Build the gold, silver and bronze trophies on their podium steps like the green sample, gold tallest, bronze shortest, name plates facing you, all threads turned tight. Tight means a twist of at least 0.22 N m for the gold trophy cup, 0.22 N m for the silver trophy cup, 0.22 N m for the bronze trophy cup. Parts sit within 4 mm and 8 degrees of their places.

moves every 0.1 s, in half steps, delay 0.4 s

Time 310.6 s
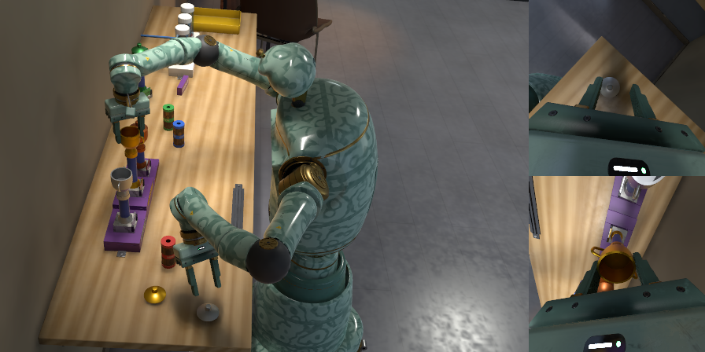C539 R427752596500600500413500450056e475706649 L492786492525586456413500450050e523724462

R502500500500606500500e495510505
R502500502500606500500
R500500502500606500500
R500500500500606500500
R500500500502606500500
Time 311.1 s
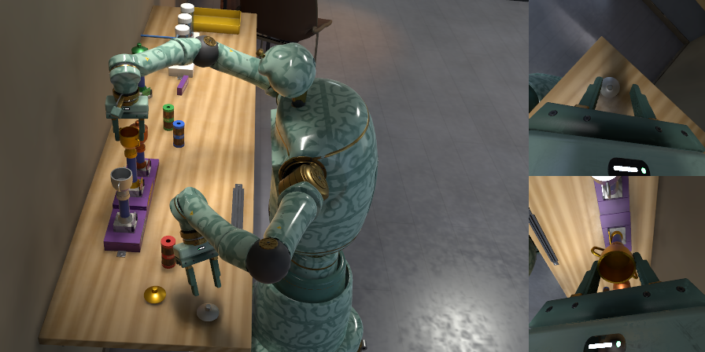C539 R427752596500600500400500509056e475707649 L492786492525586456413500450050e523724462

R500500502502606500500
R500500502502606500500
R500500502502606500500e496514499
R500500502502608500500
R500500502502606500500
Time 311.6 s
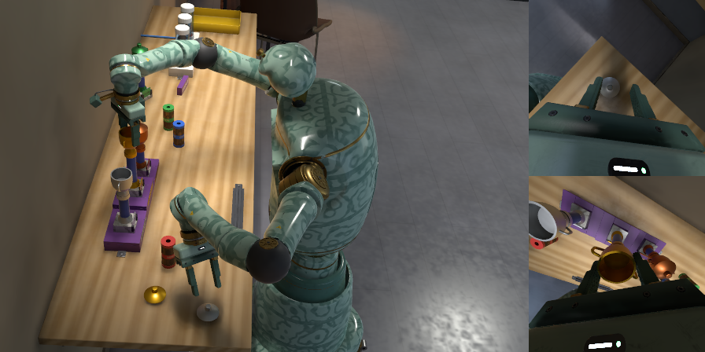C539 R427752595500600500455500589056e474709649 L492786492525586456414500450050e523724462

R502502502502606500500
R502502502502606500500
R500500502502606498500
R500500502502606498500
R502502502502606500500
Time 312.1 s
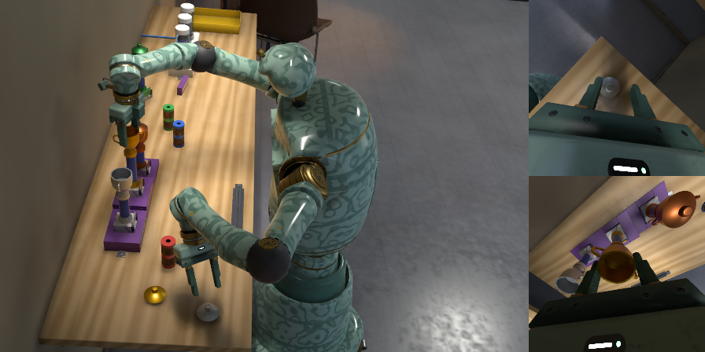C539 R427752595500600500553500585056e473712649 L492786492525586456413500450050e523724462

R504502501500606500500
R502500502500606498500e496518501
R500500502500590498500
R502500500500570498500
R502500500500550500500
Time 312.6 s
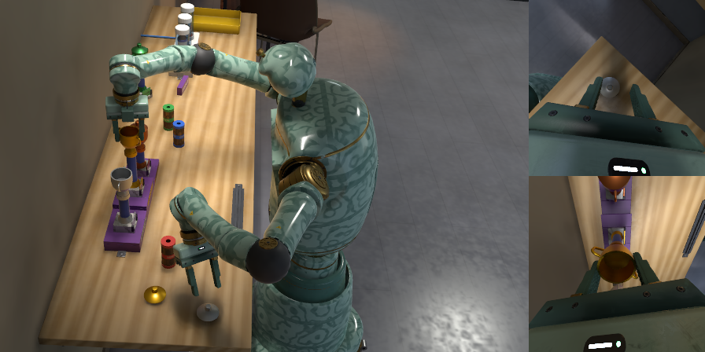C539 R427752595499600500600501500056e472714650 L492786492525586456413500450050e523724462

R502500500500534500500
R502500500500520500500
hold
hold
hold
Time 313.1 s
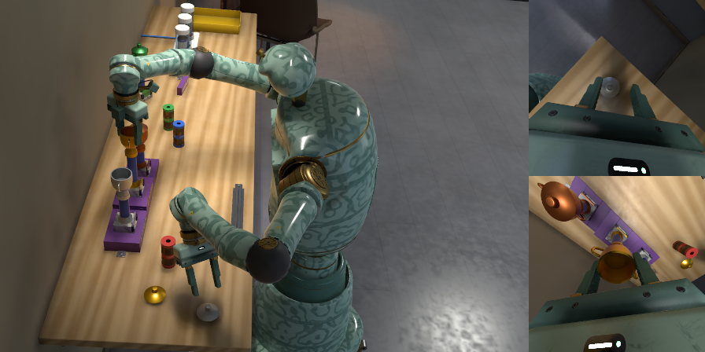C539 R427752595500600500579500439056e471716649 L492786492525586456413500450050e523724462

R502500502500502500518 L502500500500500500492
hold
hold
L500498502
R500480500 L502510502
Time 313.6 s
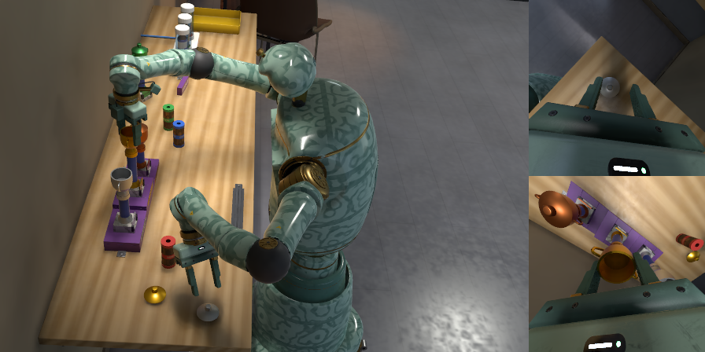C539 R427752595500600500574500433056e471717649 L492786492525586456413500450050e524724462

R500442500 L506536501
R506434513500494500500 L507552503
R515464544500482500500 L507552503502500500500e498538498
R519502574498474500500 L503540504e503538493
R521528588498468500500
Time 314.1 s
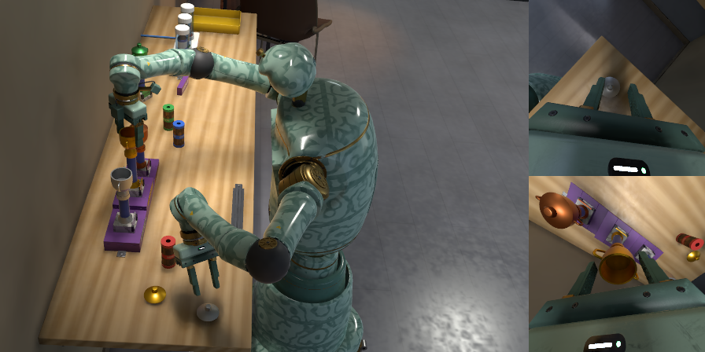C539 R427749596500600500573500432074e473713647 L492788492525586456414500450042e523725462

R524538592500464500500 L500502502
R526540591502466498500 L502500500
R526542591502466498500
R526544591500464500500
R526542591500464500500
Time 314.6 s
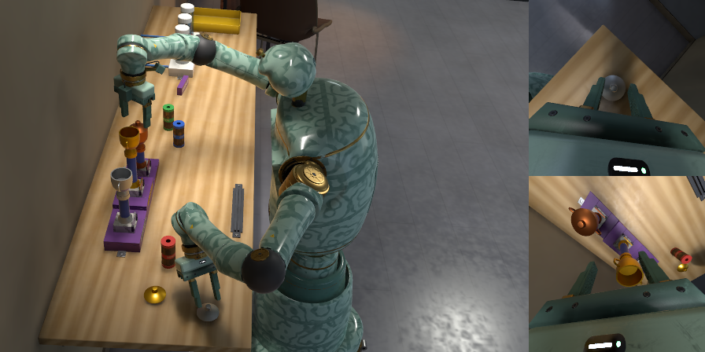C539 R431746612499600499586500449074e473714670 L493798492526587457414500450042e522731462

R525542589502466500500e534530582
R523540590502466498500e537530575
R523540590500466498500
R523542590500466500500
R525540587502466500500
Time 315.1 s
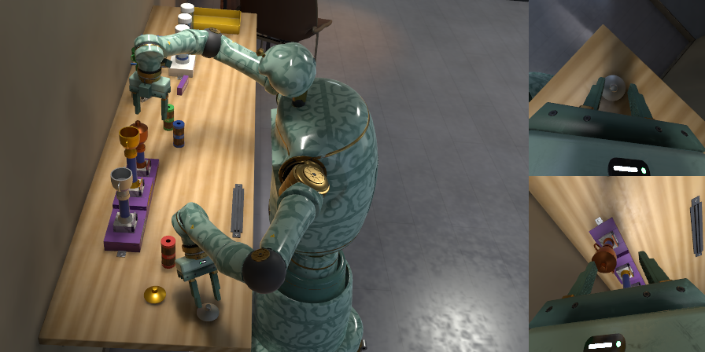C539 R438758636500600500598500481074e480722695 L493799492525587457414500450042e522731462

R525540587502466500500
R523540590500466500500
R523540590500466500500
R523540588500466500500
R522536582502468500500
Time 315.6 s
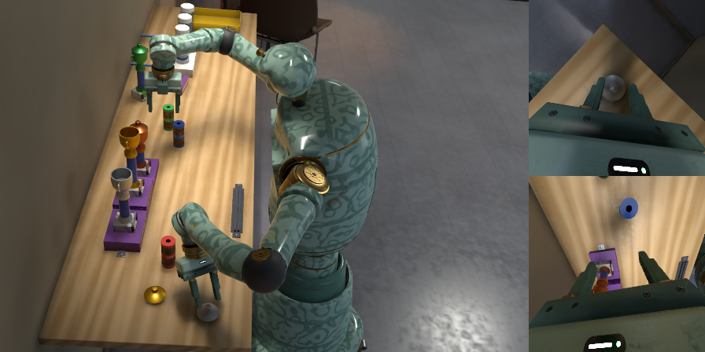C539 R445769661500600500599500514074e495728714 L493799492525587457414500450042e522731462

R518532568502472500500
R513520547500482500500
R507508521500492500500
hold
R500500500
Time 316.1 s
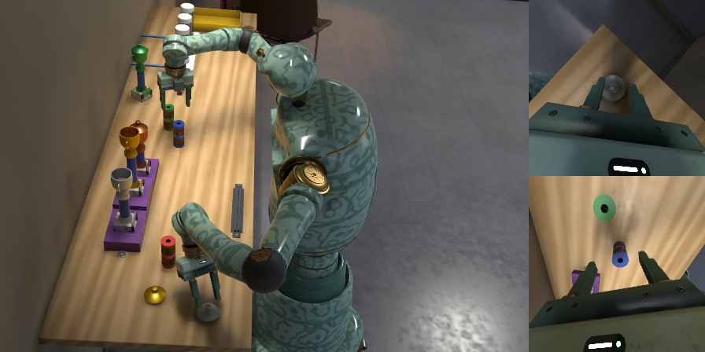C539 R451780685500600500590500544074e511733726 L493799492525587457414500450042e522731462

hold
hold
hold
hold
hold
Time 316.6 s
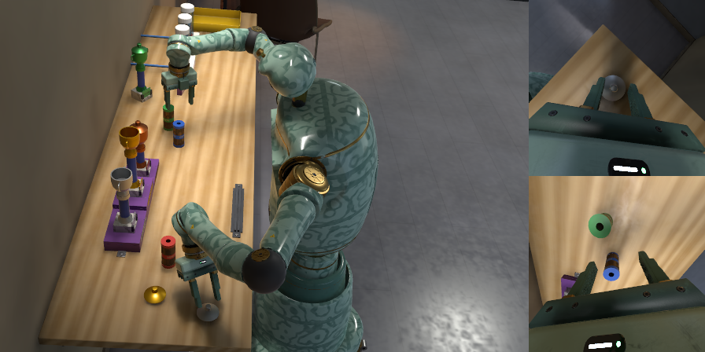C539 R452783689500600500587500550074e513733727 L493799492525587457414500450042e522731462

hold
R500498498
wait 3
L502514500
L502528502
L502532502
L502526500
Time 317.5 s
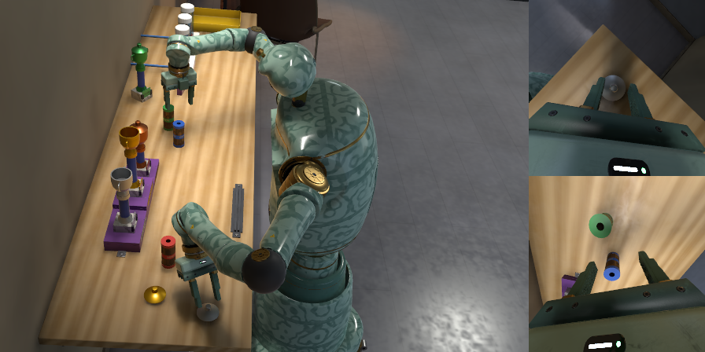C539 R452782689500600500587500550074e513733727 L493799492525587457414500450042e522731462

L502514500
hold
hold
hold
hold
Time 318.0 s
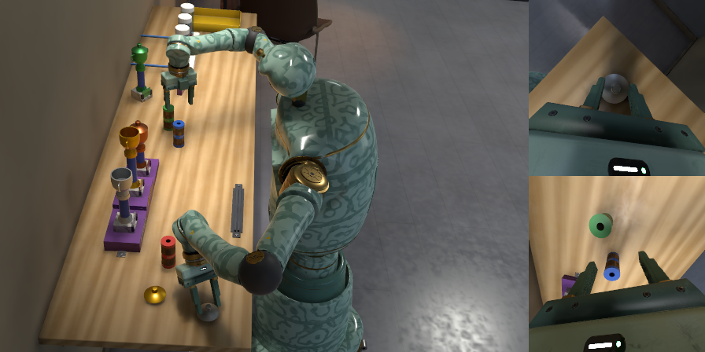C539 R452782689500600500587500550074e513733727 L493805492526587457414500449042e520734462

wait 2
L502500500500500500460
L502500500500500500460
L500500500500500500479
L500498500
L500478500
L500442502
L495414507500504500500
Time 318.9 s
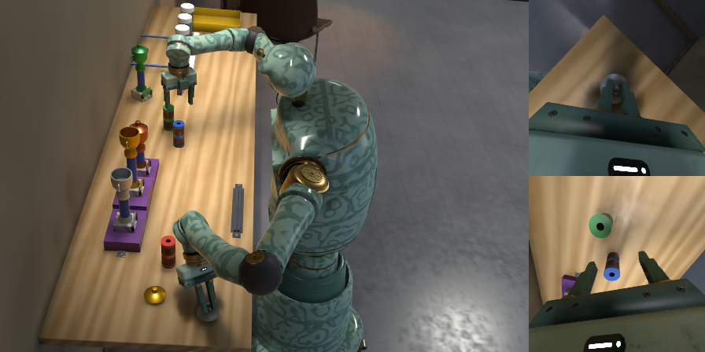C539 R452782689500600500587500550074e513733727 L493806493525587457414500449014e520734462

L488402514500508500500
L477400524498512500500
L469404535498518500500
L459412549500526498500
L448424560500530498500e445420549
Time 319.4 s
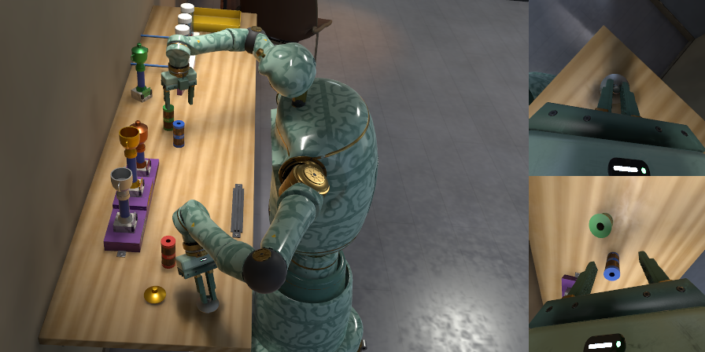C539 R452782689500600500587500550074e513733727 L492792494524587457412500452014e522728462

L441438567500534500500e442426559
L438448572500538500500e444440561
L434456576500542500500e445452565
L433460579502542502500e449460568
L431462579502542502500e453474564
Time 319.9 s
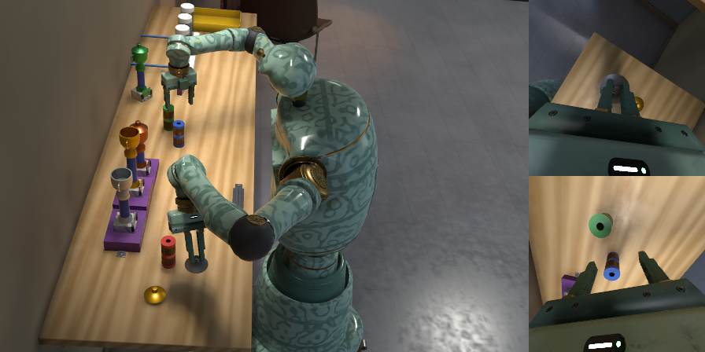C539 R452782689500600500587500550074e513733727 L481768506514587452404500473014e509708473

L431462579502542502500e453488562
L431462579500542502500e460486560
L433462579500542502500e465486562
L433462579500542502500e464496560
L433462581502542500500
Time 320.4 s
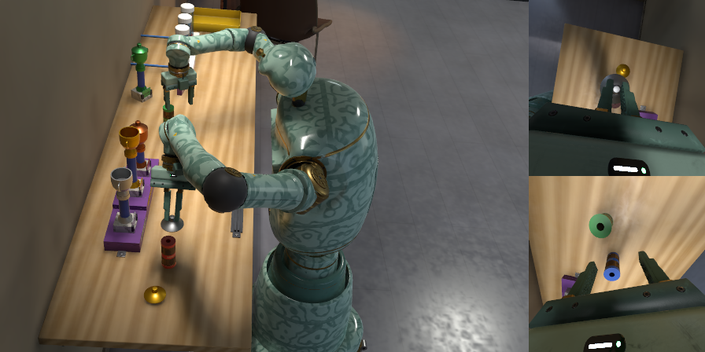C539 R452782689500600500587500550074e513733727 L463756527495587450401501511014e495698492

L431462581502544500500
L431462579500544502500
L440478570500538502500
L455510553500528502500
L470524533500518502500
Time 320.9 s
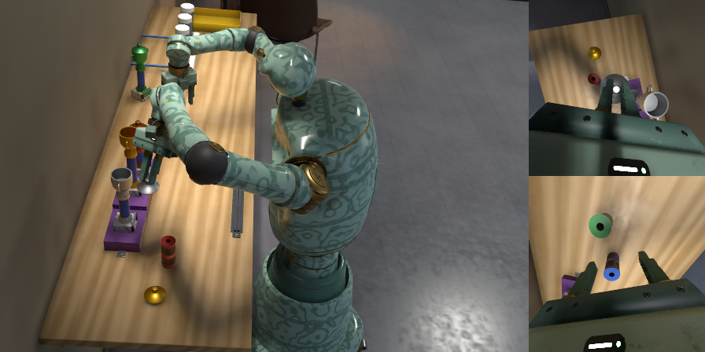C539 R452782689500600500587500550074e513733727 L444746549477587456413501549014e485697509

L486514512
L498502502502502502500
hold
hold
L500500498
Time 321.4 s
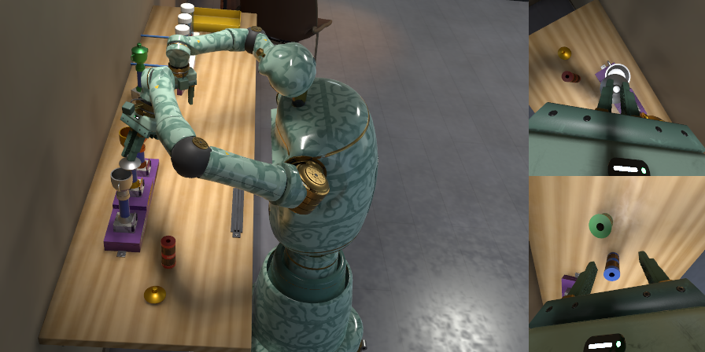C539 R452782689500600500587500550074e513733727 L432745564465587464429501570014e478705518

hold
hold
L490504485
L480508473
L480508473
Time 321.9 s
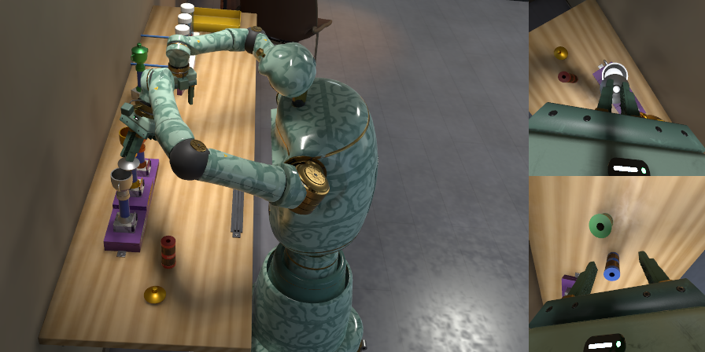C539 R452782689500600500587500550074e513733727 L431745564465587465429500571014e478705517

L487506480
L495506491
L500508498e495516497
L502512500
L502514500
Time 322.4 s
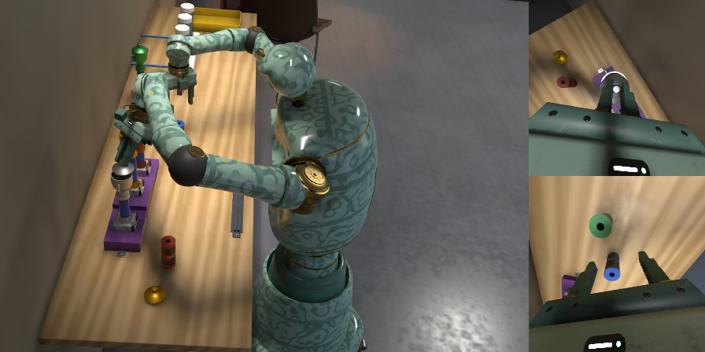C539 R452782689500600500587500550074e513733727 L428747559465587465429500571014e477709514

L502510500
hold
hold
hold
hold
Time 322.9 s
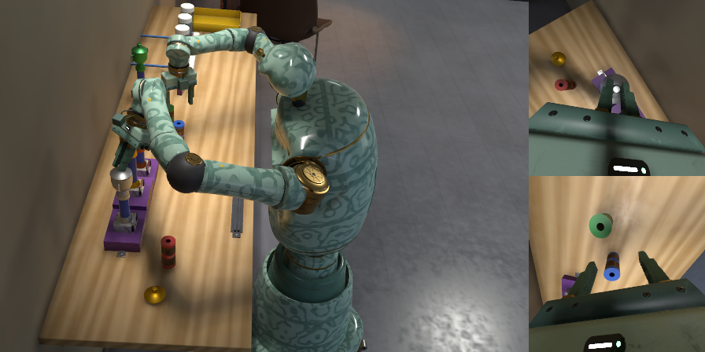C539 R452782689500600500587500550074e513733727 L427750559465587465429500571014e476712513

hold
hold
L502502500500500500528
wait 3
L502476500
L500436500
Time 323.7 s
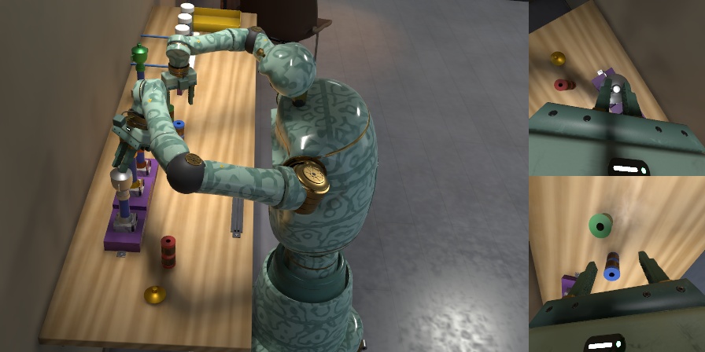C539 R452782689500600500587500550074e513733727 L427750559465587465429500571042e476712513

L510440482500502500500
L527488451500506500500
L538526426500510500500
L540538417500512500500
L543540419500512498500
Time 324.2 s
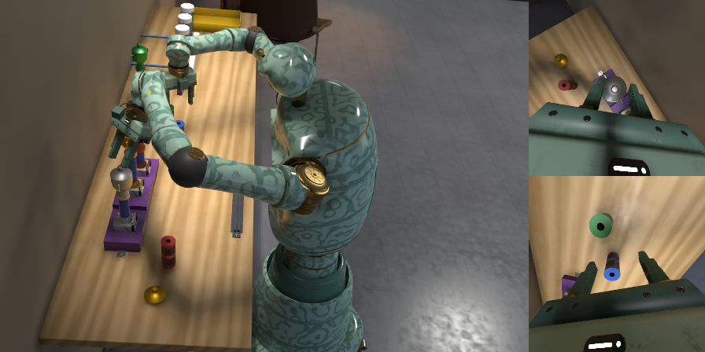C539 R452782689500600500587500550074e513733727 L428741557464587465430500571042e479706513

L545540421500510498500
L545540419500510498500e550554416
L543540419500510498500
L541544419500510500500
L541548423498510500500
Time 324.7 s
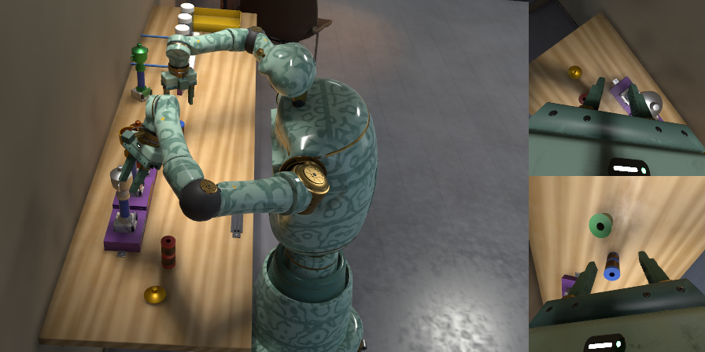C539 R452782689500600500587500550074e513733727 L439750536461587469438499578042e489715488

L540554427498510498500
L535564434500508498500
L529576447500506500500
L522586460500506500500
L514592474
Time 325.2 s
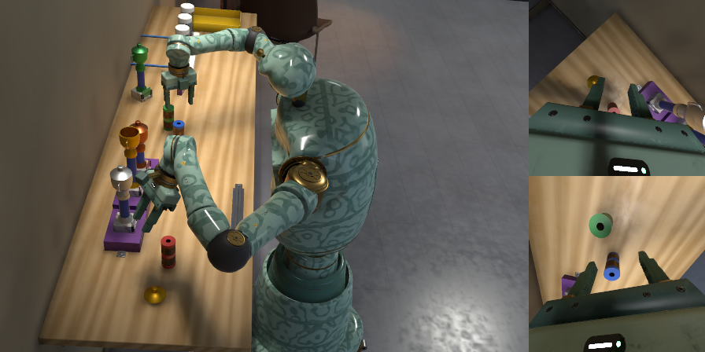C539 R452782689500600500587500550074e513733727 L449761517458586472445500584042e503728471

L508594485
L505588493
L504574499
L502548502500502500500
L502520502
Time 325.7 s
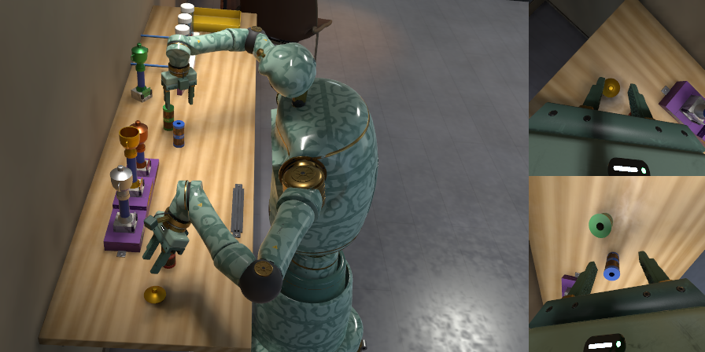C539 R452782689500600500587500550074e513733727 L455787505457587475449500586042e522741462

hold
hold
hold
hold
hold
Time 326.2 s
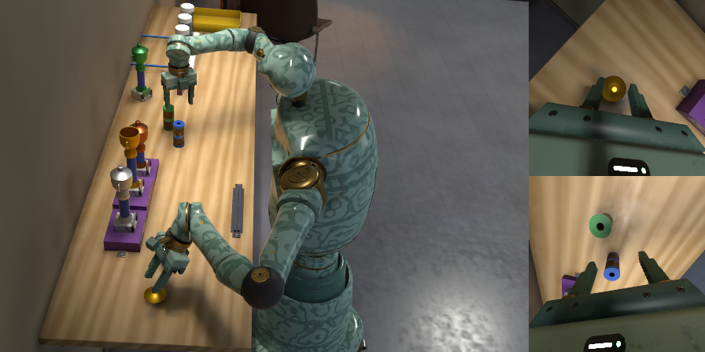C539 R452782689500600500587500550074e513733727 L455799505457587475450500587042e522745462

hold
L502514500
L502528498
L502532500
L502526500
L502514500
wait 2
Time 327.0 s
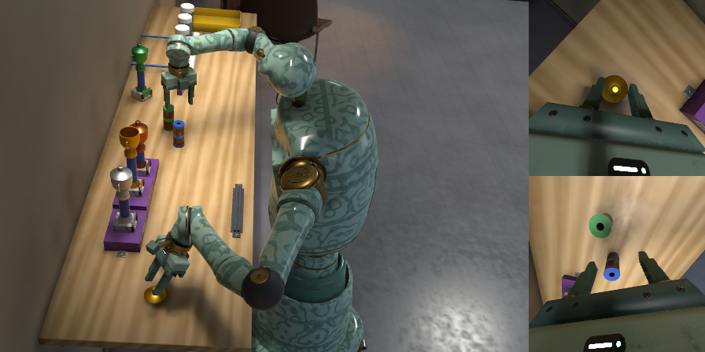C539 R452782689500600500587500550074e513733727 L455803505457587475450500587042e522746462

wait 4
L502500500500500500460
L502500500500500500460
L500500500500500500460
L500498500
hold
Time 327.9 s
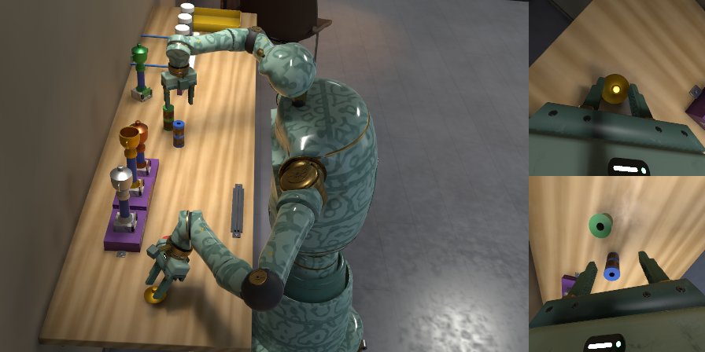C539 R452782689500600500587500550074e513733727 L455805505457587475450500587040e522747462

hold
L500478500
L500442500
L500414502
L501398504
L498394510500498500500
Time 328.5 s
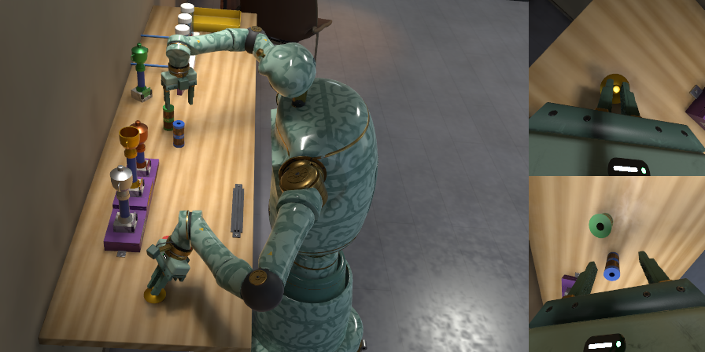C539 R452782689500600500587500550074e513733727 L455803505457587475450500587014e522747462

L493394521e465466511
L489398538e448458520
L486406555e434454530
L484418569e421456542
L479430580e419450552
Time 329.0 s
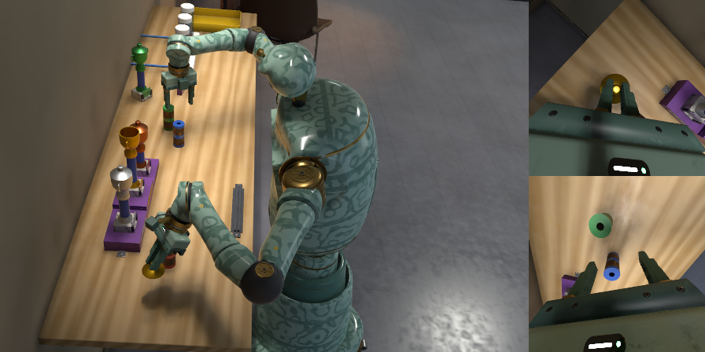C539 R452782689500600500587500550074e513733727 L455777507457587475450500586014e519739462

L477442588e423438564
L478452596e429438569
L478458598e433448579
L476460599e442448583
L476462599e448454587
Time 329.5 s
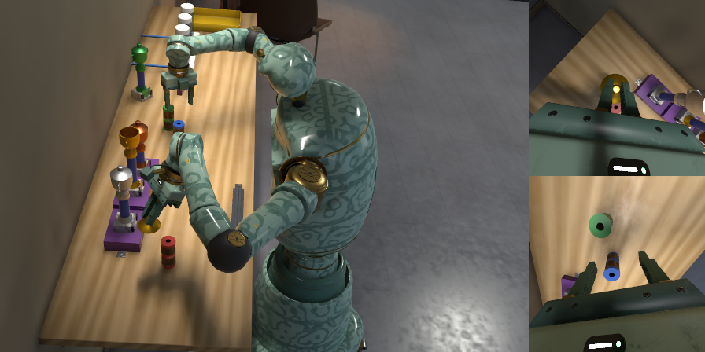C539 R452782689500600500587500550074e513733727 L450756527457587475449500586014e499724475

L476462599e459456589
L476462599e465458594
L476462599e472466595
L476462599e478472596
L476462597e484478595
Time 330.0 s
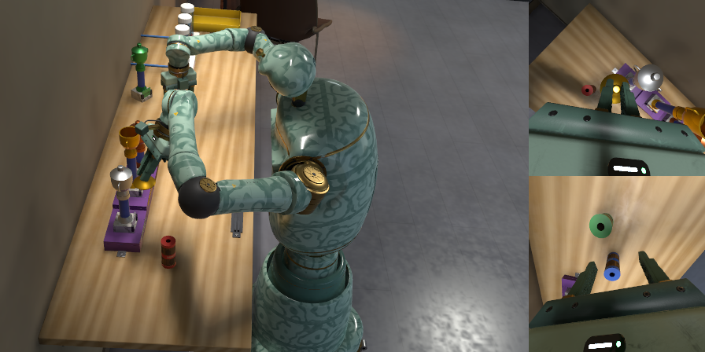C539 R452782689500600500587500550074e513733727 L443745554458587474449501586014e483710499

L476460597e489482603
L478462596
L478480586
L484510567501502504500
L490522540
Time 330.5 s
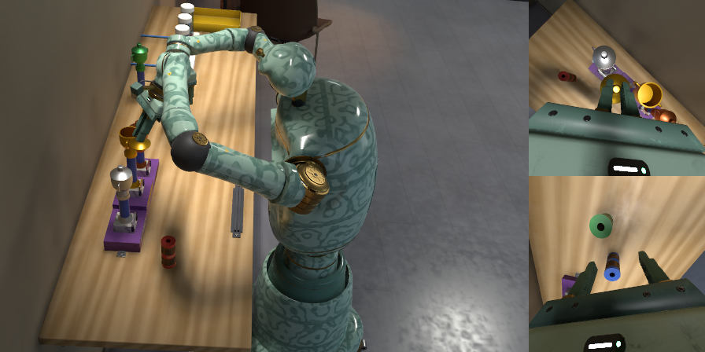C539 R452782689500600500587500550074e513733727 L436734581458587474449501586014e478701528

L494512515
hold
L502500498
hold
hold
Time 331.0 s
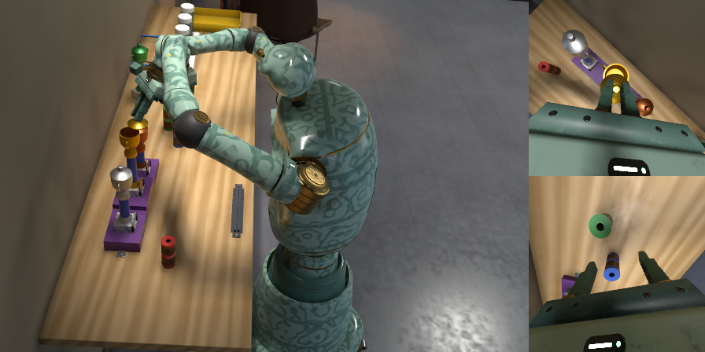C539 R452782689500600500587500550074e513733727 L432734597456586474450500586014e477703544

hold
hold
L486504490
L473508480
L475510479
L484506486
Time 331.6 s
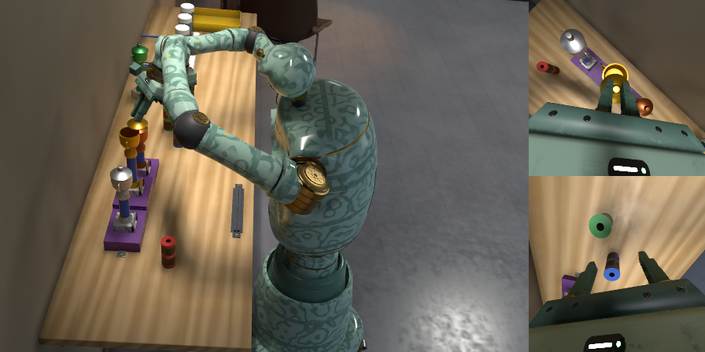C539 R452782689500600500587500550074e513733727 L432735597456586475450500586014e477703544

L493506493
L500508498
L502512500
L502514500
hold
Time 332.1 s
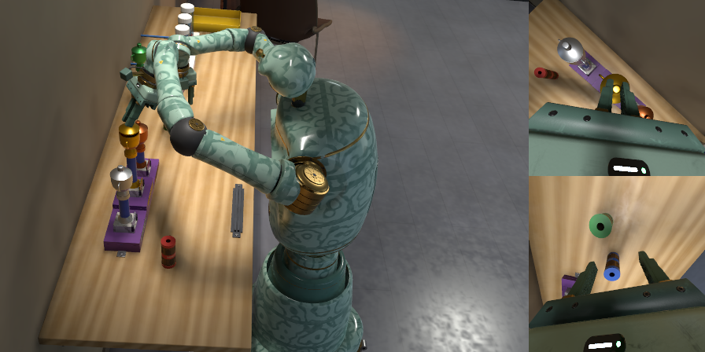C539 R452782689500600500587500550074e513733727 L427737593456586475450500586014e475707541

L502502500
hold
hold
hold
hold
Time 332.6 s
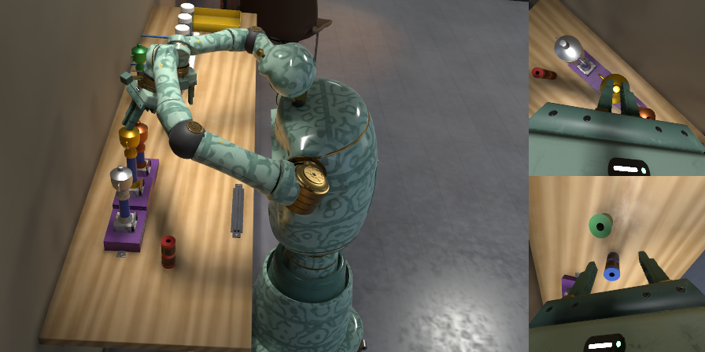C539 R452782689500600500587500550074e513733727 L427739593456586475450500586014e474708541

hold
L502498500
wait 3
L500500500500500500520
hold
hold
L502498500
L506490501
L515470508
L531460504
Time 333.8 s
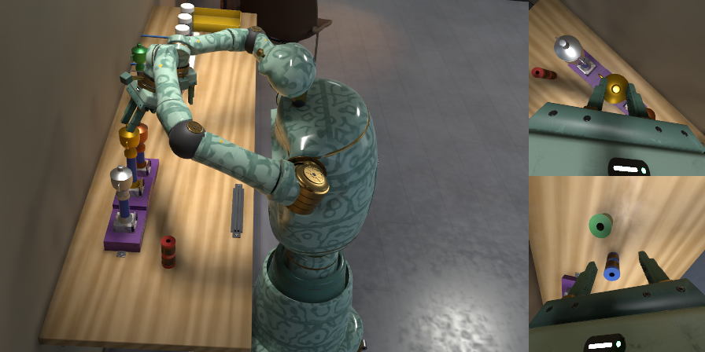C539 R452782689500600500587500550074e513733727 L427740593456586475450500586034e474708541

L554466484
L570476465
R502498498 L574482457
L576482456
L577482458
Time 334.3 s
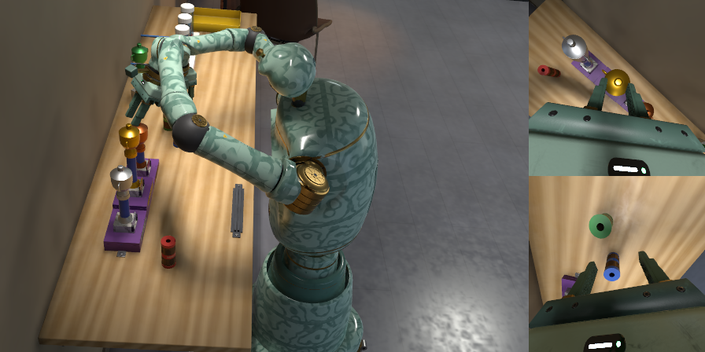C539 R452782689500600500587500550074e513733727 L434733593456586475450500587034e478701539

L573482461
L560486467
L541490476
L521496489
hold
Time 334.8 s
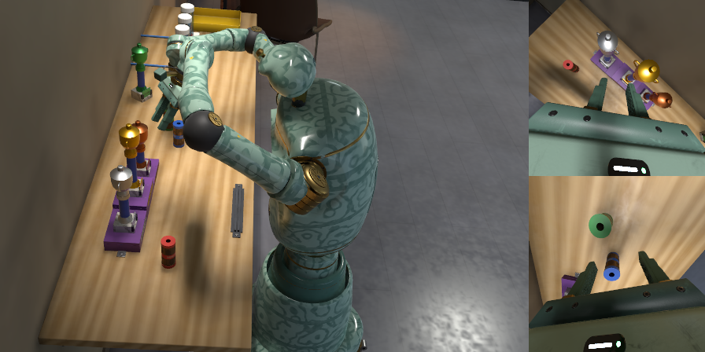C539 R452782689500600500587500550074e513733727 L454728581456586475450499587034e486689524

hold
hold
hold
hold
hold
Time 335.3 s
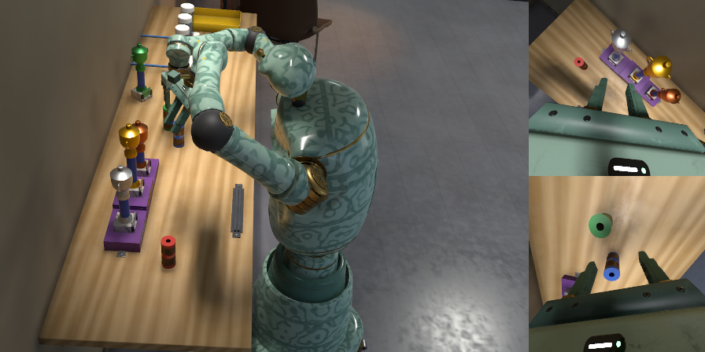C539 R452782689500600500587500550074e513733727 L459727578456586475450500586034e489686521

hold
hold
hold
hold
hold
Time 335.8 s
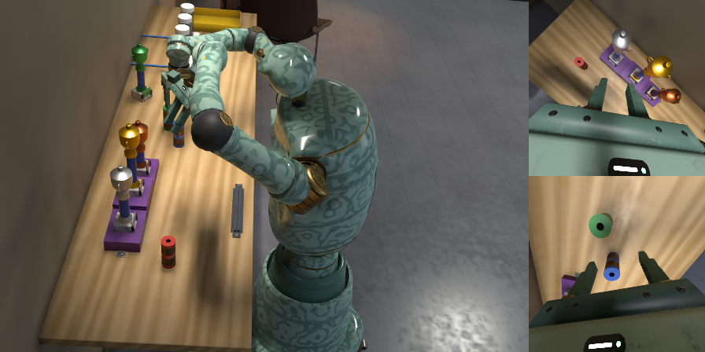C539 R452782689500600500587500550074e513733727 L459727578457586475450500586034e489686521

hold
hold
hold
hold
hold
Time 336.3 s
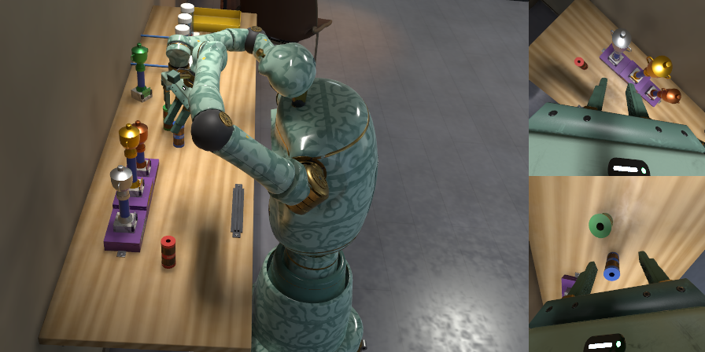C539 R452782689500600500587500550074e513733727 L459727578457586475450500586034e489686521

done
